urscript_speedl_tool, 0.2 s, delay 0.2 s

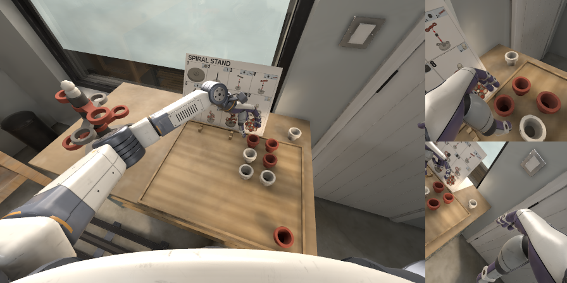R 450 243 178, 0 100 0, 0 0 100, 96, tips 15 -12 123, 21 106 124, 4 106 125, -13 107 122, -28 104 102. L 152 482 439, 32 87 -37, -74 -1 -67, 68, tips 15 -5 124, 24 -88 126, 7 -88 125, -9 -40 66, -21 -39 59. Base. Head 0 52. Camera 592, 0 79 62, 100 0 0

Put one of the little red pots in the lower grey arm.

speedl(in_tool([0.000, 0.000, 0.000, 0.00, 0.00, 0.00]), a=5) # right
rq_move(0) # right
set_thumb([0.000, 0.000, 0.000]) # right
set_index([0.000, 0.000, 0.000]) # right
set_middle([0.000, 0.000, 0.000]) # right
set_ring([0.000, 0.000, 0.000]) # right
set_little([0.000, 0.000, 0.000]) # right
speedl(in_tool([0.005, -0.001, 0.003, 0.00, 0.00, 0.00]), a=5) # left
rq_move(74) # left
set_thumb([0.000, 0.000, 0.000]) # left
set_index([0.000, 0.000, 0.000]) # left
set_middle([0.000, 0.000, 0.000]) # left
set_ring([0.000, 0.000, 0.000]) # left
set_little([0.000, 0.000, 0.000]) # left
set_base([0.000, 0.000, 0.00])
set_head([0.00, 0.00])
